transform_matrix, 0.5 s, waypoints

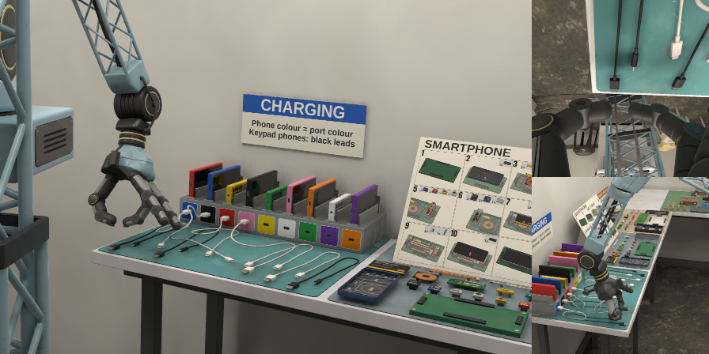R 590 -62 55, -40 2 -92, -25 -96 9, 19, tips 0 -22 158, 30 125 156, 0 20 160, -30 125 157. Camera -938 -542 495, 97 10 -20, 12 -99 5
matrix: 0.882 -0.254 -0.397 0.590 -0.267 -0.963 0.023 -0.062 -0.389 0.086 -0.917 0.055; gripper: 0.019; thumb: 0.000 -0.022 0.158; index: 0.030 0.125 0.156; middle: 0.000 0.020 0.160; ring: -0.030 0.125 0.157

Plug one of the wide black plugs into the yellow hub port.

matrix: 0.872 -0.284 -0.397 0.588 -0.292 -0.955 0.042 -0.057 -0.392 0.080 -0.917 0.006; thumb: 0.000 -0.023 0.158; index: 0.030 0.125 0.157; middle: 0.000 0.021 0.160
